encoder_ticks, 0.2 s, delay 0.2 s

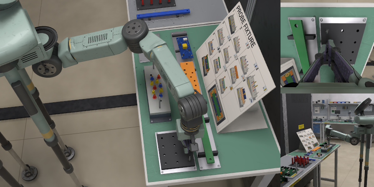R joints 20 104 92 76 76 91 16, 542 -515 852, 0 0 -100, -93 37 0, 3. Torso joints 572. Camera 201 -952 1918, 23 55 -81, 89 -45 -6
2275,3235,3096,2908,2908,3087,2234,3,572

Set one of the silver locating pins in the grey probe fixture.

2248,3265,3071,2926,2884,3113,2235,0,572
